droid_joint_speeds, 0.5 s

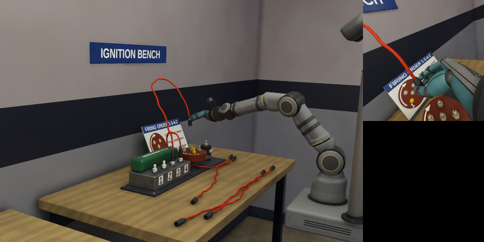R joints -7 32 -21 78 49 -1 39, 729 -84 244, 84 38 -38, 41 -91 0, 12, tips 13 26 104, 18 50 105, 3 50 105. Torso joints 525. Base. Camera -188 1631 556, 48 -86 -16, -87 -50 3

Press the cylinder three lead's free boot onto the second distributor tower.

[-0.03, 0.33, 0.16, 0.00, 0.08, -0.56, 0.17, 1.00, 0.000, 0.000, 0.000, 0.000, 0.000, 0.000, 0.000, 0.000, 0.000, 0.000, 0.000, 0.000, 0.000]
